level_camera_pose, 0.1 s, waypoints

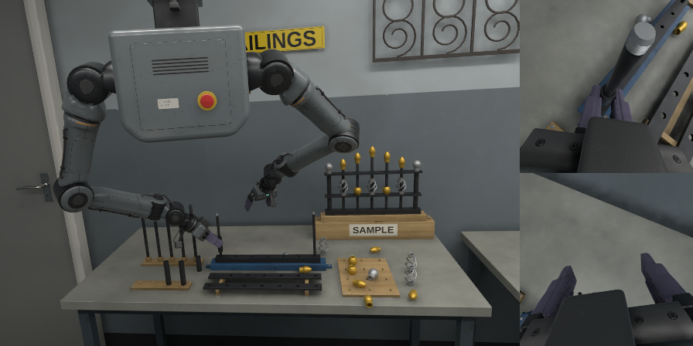R -41 531 1606, -32 76 56, 87 0 50, 94. L -197 602 1394, 66 70 28, 39 0 -92, 18. Base. Camera 1468, -1 24 97, 100 6 0
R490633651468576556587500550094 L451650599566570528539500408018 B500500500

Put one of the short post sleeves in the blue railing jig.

R490633651468576556586499550094 L451656599565571527538500408000
